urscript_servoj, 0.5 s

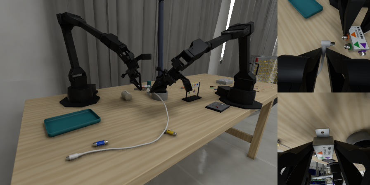R joints 68 -10 128 17 38 -32, 163 -125 115, 0 46 -89, -100 2 2, 35. L joints 64 24 86 38 40 125, 240 -74 119, -12 -65 -75, -99 12 5, 8. Camera 837 -145 294, -96 2 -29, 1 100 2
servoj([1.1800, -0.1793, 2.2268, 0.2919, 0.6711, -0.5573]) # right
rq_move(118) # right
servoj([1.1095, 0.4242, 1.5058, 0.6583, 0.7043, 2.1787]) # left
rq_move(222) # left

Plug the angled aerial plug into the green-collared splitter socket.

servoj([1.1701, -0.1794, 2.2266, 0.2751, 0.6483, -0.5423]) # right
rq_move(137) # right
servoj([1.1161, 0.4242, 1.5059, 0.6398, 0.7407, 2.1587]) # left
rq_move(242) # left
